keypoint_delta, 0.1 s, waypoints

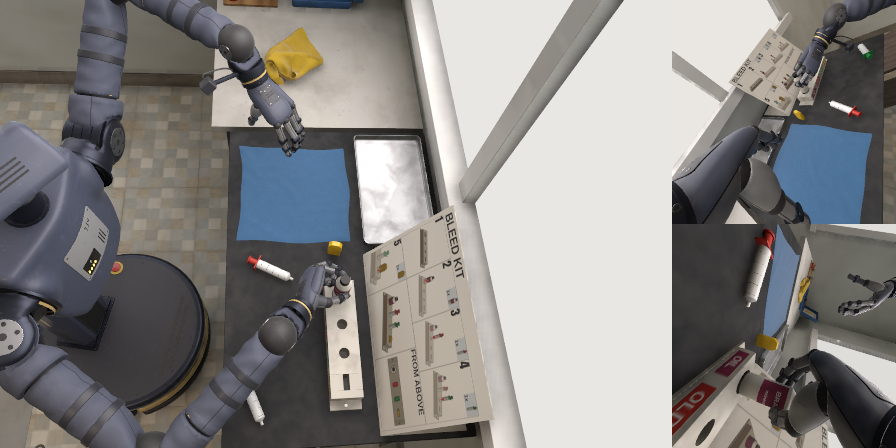R 129 1070 384, 86 46 22, -26 1 97, 30, tips 15 22 124, 24 67 125, 6 67 125, -10 43 56, -22 42 51. L -44 969 698, 0 100 0, -77 0 63, 96, tips 15 12 123, 21 -106 124, 4 -106 125, -13 -107 122, -28 -104 102. Base. Camera 1995, 10 89 44, 99 -11 0

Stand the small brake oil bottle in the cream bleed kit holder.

R500501500496500514503500486t502520495i499489497m500490497r500500500l500500500 L502501501497499497497500497 B500500500
